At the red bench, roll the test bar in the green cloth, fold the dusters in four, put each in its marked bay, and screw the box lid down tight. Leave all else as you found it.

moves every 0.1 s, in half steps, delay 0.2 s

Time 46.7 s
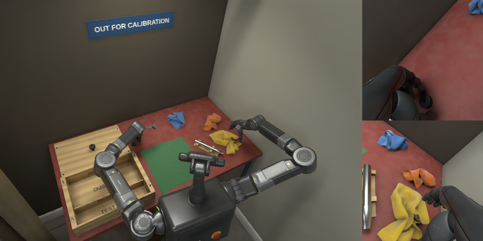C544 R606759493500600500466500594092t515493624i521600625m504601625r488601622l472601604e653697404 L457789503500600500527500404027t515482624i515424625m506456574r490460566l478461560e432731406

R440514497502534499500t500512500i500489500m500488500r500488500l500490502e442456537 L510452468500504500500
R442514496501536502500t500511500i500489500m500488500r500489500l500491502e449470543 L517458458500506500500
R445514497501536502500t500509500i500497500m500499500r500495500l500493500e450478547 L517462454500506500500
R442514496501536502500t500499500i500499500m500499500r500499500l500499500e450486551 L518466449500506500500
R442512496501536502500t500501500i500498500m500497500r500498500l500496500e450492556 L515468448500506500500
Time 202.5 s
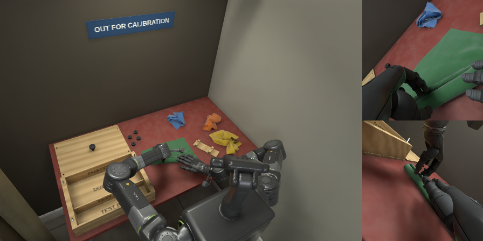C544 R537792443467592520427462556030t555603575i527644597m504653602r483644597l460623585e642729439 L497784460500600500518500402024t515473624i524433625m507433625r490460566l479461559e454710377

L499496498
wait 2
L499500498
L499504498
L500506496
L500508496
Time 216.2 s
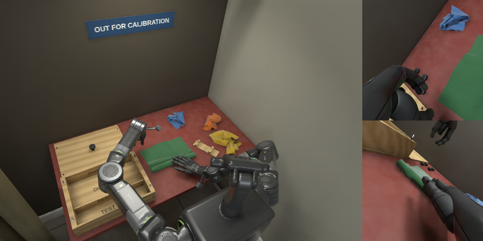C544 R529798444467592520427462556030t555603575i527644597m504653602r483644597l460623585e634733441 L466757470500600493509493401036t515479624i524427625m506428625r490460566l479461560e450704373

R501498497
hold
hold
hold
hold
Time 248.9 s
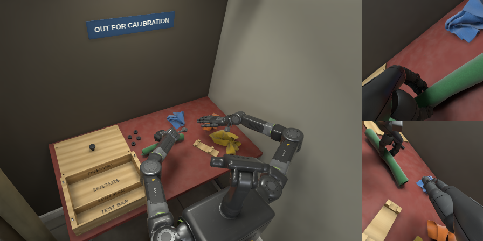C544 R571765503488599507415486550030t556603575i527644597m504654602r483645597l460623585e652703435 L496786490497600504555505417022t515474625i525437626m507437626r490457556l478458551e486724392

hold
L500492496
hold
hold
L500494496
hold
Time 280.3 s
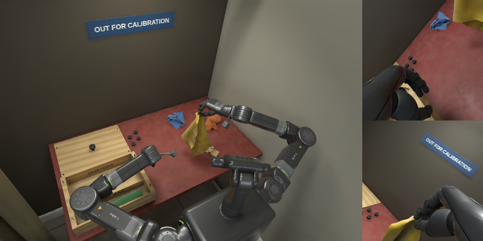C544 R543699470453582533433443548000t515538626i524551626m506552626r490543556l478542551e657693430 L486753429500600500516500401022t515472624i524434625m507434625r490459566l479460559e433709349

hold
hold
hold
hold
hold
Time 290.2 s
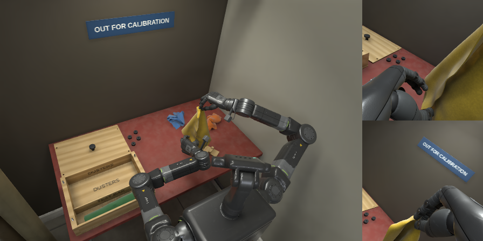C544 R543689470453582533433443548000t515538626i524551626m506552626r490543556l478542551e655689430 L537746465530550581594500465033t515477625i523429626m506429625r490460566l479461560e478737384

hold
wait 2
L506496493
L511496489
L514496487
L514498492
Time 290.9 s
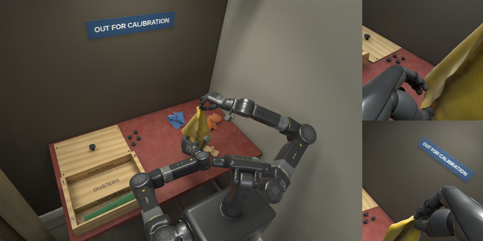C544 R543689470453582533433443548000t515538626i524551626m506552626r490543556l478542551e655689430 L538746465530550581594500465033t515477625i523429626m506429625r490460566l479461560e478738384

L511500500
L505504507
L498504510
L496502510
L496500506
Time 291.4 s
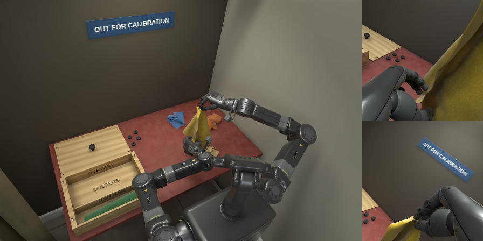C544 R543689470453582533433443548000t515538626i524551626m506552626r490543556l478542551e655689430 L541747465530550581594500465033t515477625i523429626m506429625r490460566l479461560e480738385

hold
L498498496
hold
hold
hold
hold
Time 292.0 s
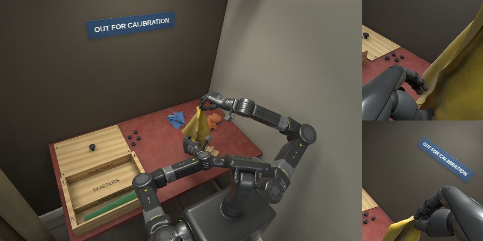C544 R543689470453582533433443548000t515538626i524551626m506552626r490543556l478542551e655689430 L540747466530550581594500465033t515477625i523429626m506429625r490460566l479461560e480738385

hold
hold
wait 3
L497496499t500495500i500506500m500505500
L496496500t500494500
L494496500i500506500m500505500
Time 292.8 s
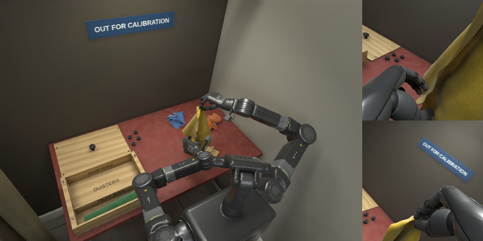C544 R543689470453582533433443548000t515538626i524551626m506552626r490543556l478542551e655689430 L540747466530550581594500465033t515477625i523429626m506429625r490460566l479461560e480738385

L496496500t500495500i500506500m500505500
L496494500t500496500i500506500m500505500
L496494500t500496500i500506500m500506500
L493494499t499495500i500507500m500506500
L493496499t499495500i500507500m500506500e496492502
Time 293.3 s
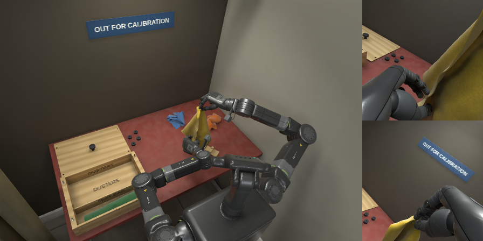C544 R543689470453582533433443548000t515538626i524551626m506552626r490543556l478542551e655689430 L539747467530550581594500465015t516469625i523439626m506438626r490460566l479461560e480738385

Lt500495500i500507500m500506500
L499498498t500495500i500507499m500506500
Lt500495500i500507498m500506500
Lt500494499m500506499
Lt500493500m500507499
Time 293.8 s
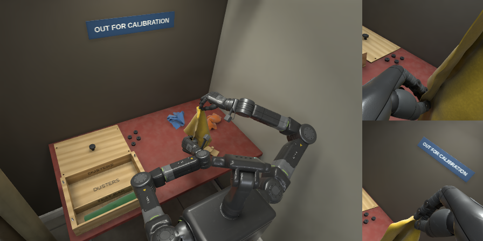C544 R543689470453582533433443548000t515538626i524551626m506552626r490543556l478542551e655689430 L538746467530550581594500465000t515463625i524449626m506446626r490460566l479461560e479737385

Lt501490497m499505497r500500499l500500499
Lt502484495i497507498m499507496r500500497l500500497
Lt502479492i496510496m499509494l501500497
Lt502480493r500500497
Lr500500497l501499498
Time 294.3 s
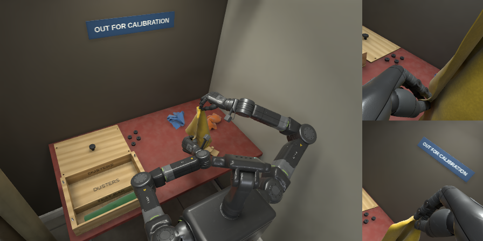C544 R543689470453582533433443548000t515538626i524551626m506552626r490543556l478542551e655689430 L538746467530550581594500465000t514463626i524450626m507449626r490460564l478461558e479737385

Lm498509496l501500498
Lr500500497l500500498
Lr500500497l500500498
Ll500500498
Lr500499497l500499498
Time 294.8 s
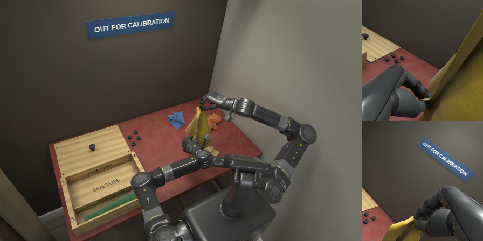C544 R543689470453582533433443548000t515538626i524551626m506552626r490543556l478542551e655689430 L538746467530550581594500465000t514463626i524450626m508450626r490460560l479460555e479737385

Ll500499498
hold
R502500499498500501500 L493492494499502503500r499499499l500499499
R505504502496502500500 L485486491496506506500e479476502
R508508503494502500500 L479480487495508509500r499499499e470468502
R508512503494502500500 L475476487494508511500r500498499e469470498
R509512505494500500500 L475476487492510512500e472474495
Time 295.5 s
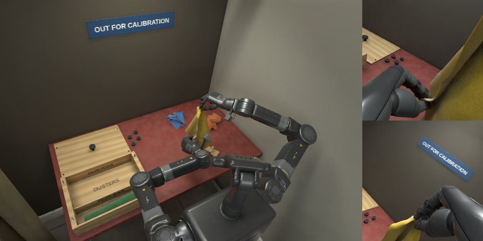C544 R544689470453582533434443549000t515538626i524551626m506552626r490543556l478542551e656689430 L537745467531552580593502463000t514463626i524450625m508450626r490458557l478459551e477735385

R509512507494500500500 L472474486490510513500e469472493
R511514506491502499500 L471472484491512515500
R512514508491502499500 L470472485491512515500
R509514507492502501500 L470470485492512516500
R509516507492502501500 L469470483490512517500
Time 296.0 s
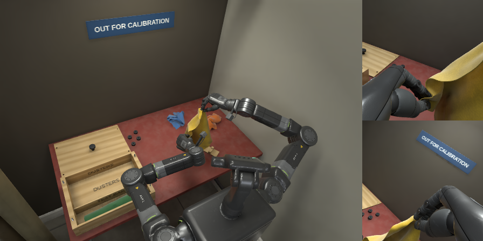C544 R547694472454584527434446553000t515538626i524551626m506552626r490543556l478542551e657691429 L531740463531561573589509454000t514463626i524451625m508450626r490457556l478459551e468728383

R511518506489502500500 L469468483490514517500
R512516508489502500500 L467468483488514518500e465458484
R512518508489502500500 L466468482488516518500e467454483
R509518507489502500500 L466466482488516518500
R509520505489502500500 L467466483489516520500
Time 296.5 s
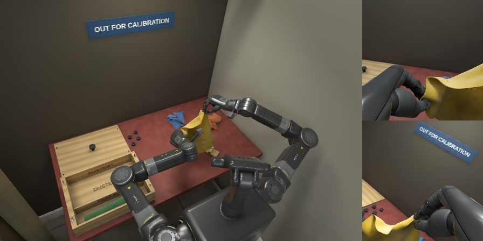C544 R550698475453586521436451559000t515538626i524551626m506552626r490543556l478542551e659693428 L523733459529572563580517443000t514463626i524451625m508450626r490457556l478459551e460719380

R507520506489502500500 L469464483487516521500
R507520506489502500500 L469464483487516521500
R506520504487502501500 L470464485487516521500i498508497
R503522503487502499500 L470464486487516521500
R501522502487502499500 L473462487487518521500
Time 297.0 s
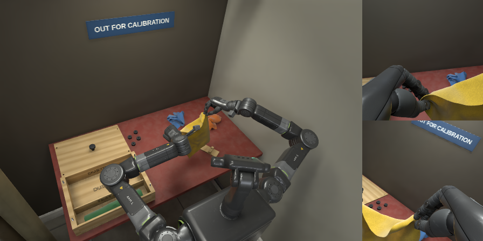C544 R552704477453587513437457564000t515538626i524551626m506552626r490543556l478542551e660695428 L514725455523583551568524430000t513462626i523452625m508450626r490457556l478459551e452709375

R497522499489502500500 L473462487486518523500t503480493
R495520498487502501500 L476466489486518523500e493458488
R494520496486502504500 L478466490491512519500e496458491
R491520495483506507500 L481466491498504516500
R489524494482508510500e500502500 L484468492503498516500
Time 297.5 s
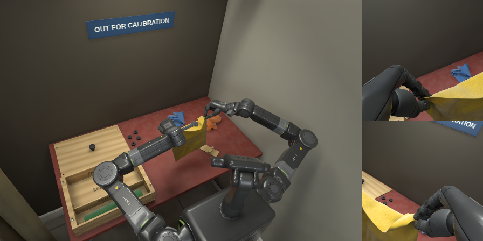C544 R552711478453588503438465570000t515538626i524551626m506552626r490543556l478542551e660696428 L507717452513592537550526418000t513462626i524453625m508450626r490457556l478459551e449699371

R485522491483508511500 L486468493505496517500
R483520490483508511500 L489468494505496517500
R482522488480508510500 L491468495504496516500e508466499
R479522487480508510500 L492470497504496514500e510462498
R479520485483508511500 L494470496504496516500e510464498
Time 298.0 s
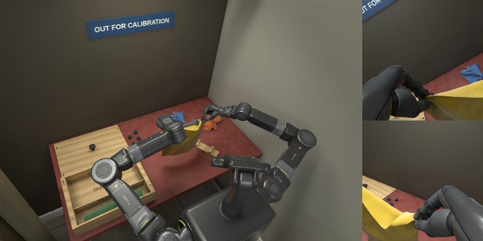C544 R549717476446584493445471579000t515538626i524551626m506552626r490543556l478542551e659697429 L502709451499593538546534418000t513462626i524453625m508450626r490457556l478459551e449691370

R476520484483508511500 L495472498504498516500
R476518484482508510500 L496472500504498516500
R474520485484508509500 L498474501504496514500
R474518485484506509500 L500474500504496514500
R475518482484506509500 L500476500504498514500
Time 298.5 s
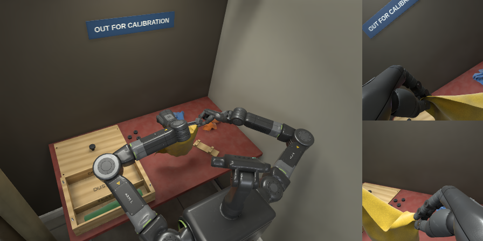C544 R543722473437576484454480586000t515538626i524551626m506552626r490543556l478542551e658698431 L500702451485590541543543420000t514462626i524453625m508450626r490457556l478459551e452683369

R475518482486506508500 L498476501503498512500
R475516482487506510500 L500478500503498512500
R476516484487506510500 L501478502503498512500
R478514483488506507500 L501478502503498512500
R478514483488506507500 L501480502502498510500
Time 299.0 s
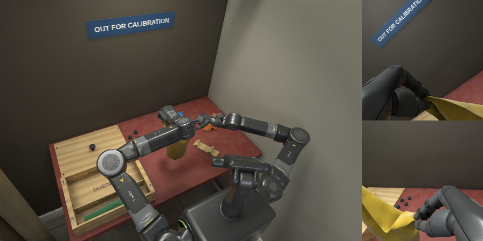C544 R536727469430568478460489591000t515538626i524551626m506552626r490543556l478542551e655699433 L500696452474587542539550423000t514462626i524453625m508450626r490457556l478459551e455678371

R479512485488506507500 L500482500504498509500
R479512487490506506500 L500482500504498509500
R481510486492504506500 L500482500504498509500
R481510486491504504500e489502509 L502484499501498508500
R487508490493502503500e492498508 L502488499500498506500
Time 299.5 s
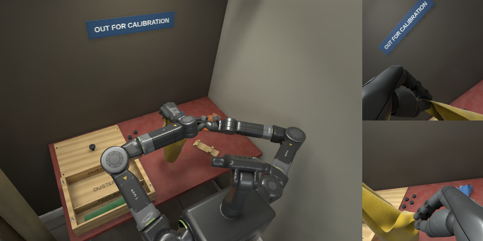C544 R531731466425561474465496594000t515538626i524551626m506552626r490543556l478542551e652701436 L500691453465583544536555425000t514462626i524453625m508450626r490457556l478459551e458675372

hold
hold
hold
hold
hold
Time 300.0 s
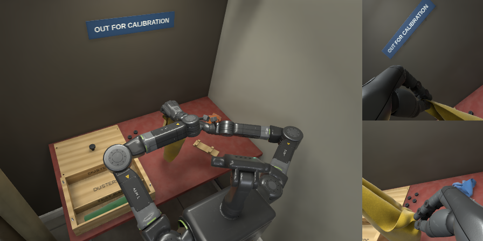C544 R528733465423557473467500594000t515538626i524551626m506552626r490543556l478542551e650702437 L500689454461581544534557425000t514462626i524453625m508450626r490457556l478459551e460673372

R498498496
hold
hold
L498498496
hold
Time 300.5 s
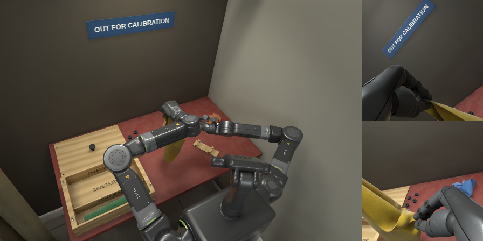C544 R528733464423557473467500594000t515538626i524551626m506552626r490543556l478542551e650702437 L500689454461581544534557425000t514462626i524453625m508450626r490457556l478459551e460673372

hold
hold
hold
hold
Rt502519493i498493497m499492495
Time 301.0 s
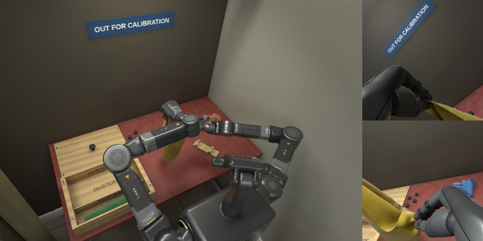C544 R528733464423557473467500594000t515538626i524551626m506552626r490543556l478542551e650702437 L500689454461581544534557425000t514462626i524453625m508450626r490457556l478459551e460673372

Rt501508497i500503500m500501498r500499502l500499501
Rt501491499i501515501m500515500r500498506l501497504
Rt500481499i500519500m500517499r500496507l500499506
Rt500478500i500519500m500519500r500499507l500499504
Rt500487500i499512499r500500504l500500502
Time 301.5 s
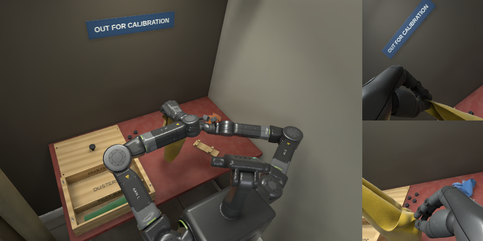C544 R528733464423557473467500594001t515540625i524555626m506556625r490542558l478540552e650702437 L500689454461581544534557425000t514462626i524453625m508450626r490457556l478459551e460673372

Ri500505499m500505500r500500502l500500502
Rr500500501
Rr500500501
Rl501500501
hold
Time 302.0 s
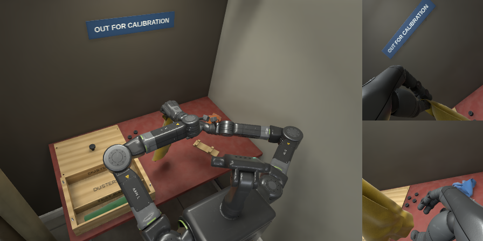C544 R528733464423557473467500594040t515519625i524574625m506574625r490540565l478540558e650702437 L500689454461581544534557425000t514462626i524453625m508450626r490457556l478459551e460673372

hold
Rl500499501
hold
hold
hold
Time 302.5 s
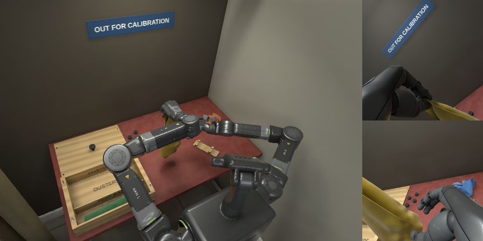C544 R528733464423557473467500594040t515519625i524574625m506574625r490540566l479539559e650702437 L500689454461581544534557425000t514462626i524453625m508450626r490457556l478459551e460673372

hold
hold
hold
hold
hold
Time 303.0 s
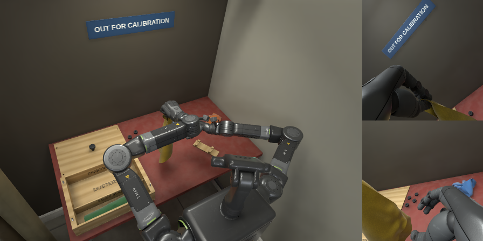C544 R528733464423557473467500594040t515519625i524574625m506574625r490540566l478539560e650702437 L500689454461581544534557425000t514462626i524453625m508450626r490457556l478459551e460673372

hold
hold
hold
hold
hold
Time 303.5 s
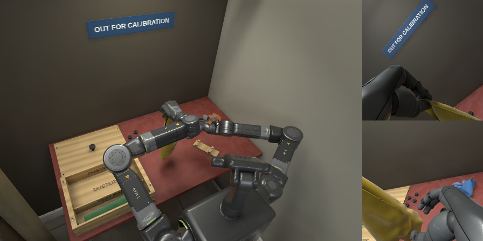C544 R528733464423557473467500594040t515519625i524574625m506574625r490540566l478539560e650702437 L500689454461581544534557425000t514462626i524453625m508450626r490457556l478459551e460673372

hold
hold
hold
hold
hold
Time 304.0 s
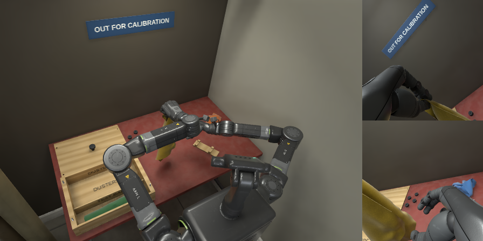C544 R528733464423557473467500594040t515519625i524574625m506574625r490540566l478539560e650702437 L500689454461581544534557425000t514462626i524453625m508450626r490457556l478459551e460673372

hold
hold
hold
hold
hold
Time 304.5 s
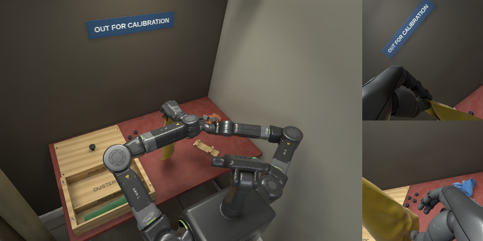C544 R528733464423557473467500594040t515519625i524574625m506574625r490540566l478539560e650702437 L500689454461581544534557425000t514462626i524453625m508450626r490457556l478459551e460673372

hold
hold
hold
hold
hold
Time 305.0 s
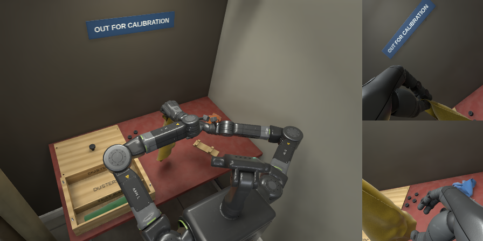C544 R528733464423557473467500594040t515519625i524574625m506574625r490540566l478539560e650702437 L500689454461581544534557425000t514462626i524453625m508450626r490457556l478459551e460673372

hold
hold
hold
hold
hold
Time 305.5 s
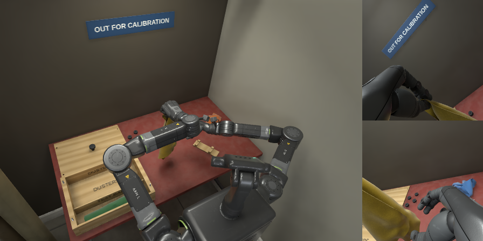C544 R528733464423557473467500594040t515519625i524574625m506574625r490540566l478539560e650702437 L500689454461581544534557425000t514462626i524453625m508450626r490457556l478459551e460673372

hold
hold
hold
hold
hold
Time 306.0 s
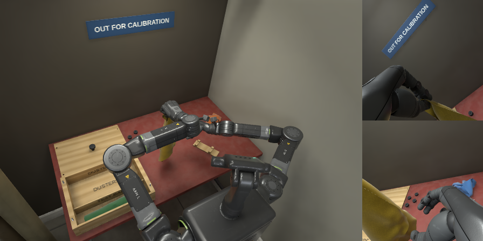C544 R528733464423557473467500594040t515519625i524574625m506574625r490540566l478539560e650702437 L500689454461581544534557425000t514462626i524453625m508450626r490457556l478459551e460673372

hold
hold
hold
hold
hold
